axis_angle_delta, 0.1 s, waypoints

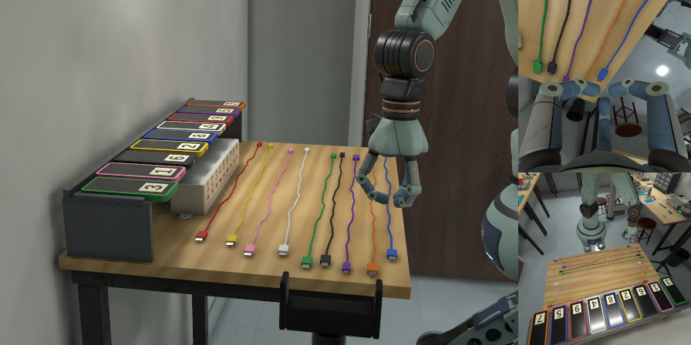R 254 259 89, 0 4 -100, -100 2 0, 15, tips 0 -16 133, 13 8 132, -13 7 132. Base. Camera 321 1302 474, 15 -94 -31, -99 -16 1

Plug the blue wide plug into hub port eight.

position: 0.0 0.2 -0.2; rotation: 0.73 -0.29 0.62 0.4; gripper: 1.5; thumb: 0.0 0.0 0.0; index: 0.0 0.0 0.0; middle: 0.0 0.0 0.0
base: 0.0 0.0 0.0
